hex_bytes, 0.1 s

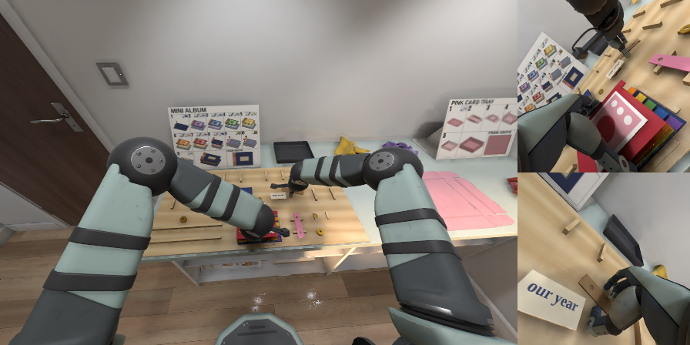R 145 609 488, 0 100 0, 24 0 97, 20, tips 14 16 90, 14 62 91, 6 37 62, -8 33 55. L -1 567 307, 2 100 1, 5 1 -100, 81, tips 13 18 99, 17 -92 102, 3 -89 106, -11 -91 102. Base. Camera 616, 0 71 71, 100 0 0

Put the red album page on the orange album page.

800800800800800800C048008008008008008008008008008008008008007FE821800800800000800800800800800800800800800800800800800800800
